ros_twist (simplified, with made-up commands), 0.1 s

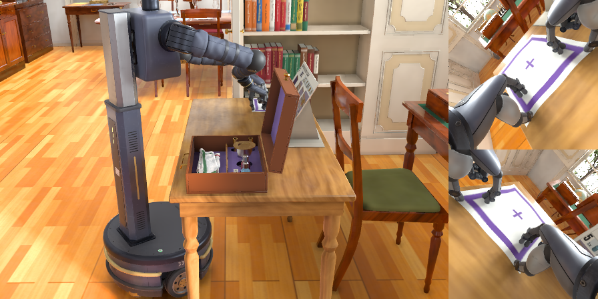R 586 -35 15, 1 0 -100, 96 -29 1, 39, tips 15 21 124, 24 74 125, 6 75 125, -10 40 66, -22 39 60. L 685 108 15, 0 0 -100, -63 78 0, 40, tips 15 -19 124, 24 -74 125, 7 -74 125, -10 -40 66, -21 -39 60. Base. Camera -795 -1852 742, 50 78 -39, 84 -55 -2

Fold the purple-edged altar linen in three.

right_twist: {linear: {x: 0.000, y: 0.000, z: 0.000}, angular: {x: 0.00, y: 0.00, z: 0.00}}
right_gripper: {position: 0.034}
right_thumb: {thumb_x: -0.009, thumb_y: 0.073, thumb_z: -0.006}
right_index: {index_x: 0.000, index_y: -0.041, index_z: 0.000}
right_middle: {middle_x: 0.010, middle_y: -0.050, middle_z: 0.000}
right_ring: {ring_x: 0.000, ring_y: 0.000, ring_z: 0.000}
right_little: {little_x: 0.000, little_y: 0.000, little_z: 0.000}
left_twist: {linear: {x: 0.000, y: 0.000, z: 0.000}, angular: {x: 0.00, y: 0.00, z: 0.00}}
left_gripper: {position: 0.034}
left_thumb: {thumb_x: -0.001, thumb_y: -0.047, thumb_z: -0.002}
left_index: {index_x: 0.000, index_y: 0.043, index_z: -0.001}
left_middle: {middle_x: 0.000, middle_y: 0.051, middle_z: -0.001}
left_ring: {ring_x: 0.000, ring_y: 0.000, ring_z: 0.000}
left_little: {little_x: 0.000, little_y: 0.000, little_z: 0.000}
cmd_vel: {linear: {x: 0.000, y: 0.000}, angular: {z: 0.00}}
